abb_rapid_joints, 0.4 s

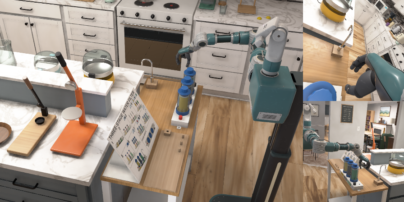R joints 94 97 -99 104 66 -55 40, 457 -523 1061, 0 0 -100, 91 -42 0, 43, tips 15 18 125, 24 75 125, 6 76 125, -10 41 66, -21 40 59. Torso joints 789. Base. Camera 417 1376 2185, 10 -79 -60, -99 -14 2
MoveAbsJ [94.0,97.4,-98.8,103.9,65.6,-55.0,39.8], vmax, fine, tool0;
g_MoveTo 42.7;
Set_thumb [15.2,17.9,124.7];
Set_index [23.8,75.5,125.5];
Set_middle [6.3,75.7,125.2];
Set_ring [-9.9,40.6,66.2];
Set_little [-21.2,39.6,59.4];
Set_torso [789.1];
Set_base [0.0,0.0,0.0];

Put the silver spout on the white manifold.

MoveAbsJ [94.5,77.6,-96.8,86.9,59.4,-66.5,60.1], vmax, fine, tool0;
g_MoveTo 43.1;
Set_thumb [15.1,17.7,124.0];
Set_index [23.7,75.5,125.5];
Set_middle [6.2,76.2,125.4];
Set_ring [-10.0,40.6,65.4];
Set_little [-21.0,39.6,59.5];
Set_torso [793.3];
Set_base [-0.1,0.0,0.0];
